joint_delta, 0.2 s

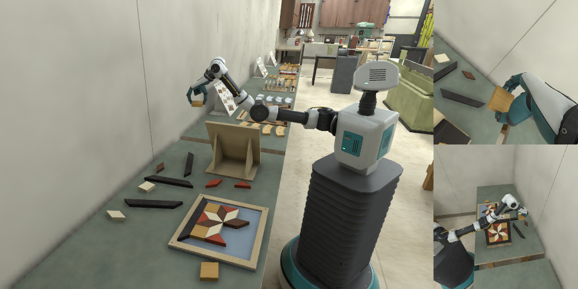R joints 99 42 49 -3 -102 2, 502 -669 353, 0 0 -100, 69 -72 1, 53, tips 15 13 124, 23 80 125, 6 81 125, -10 42 56, -22 42 51. Torso joints 224. Base. Camera 1224 471 745, -54 -72 -43, -80 59 1

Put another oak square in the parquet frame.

R504504485501510497486t501515498i499491499m500493499r500499501l500500500 B487549539
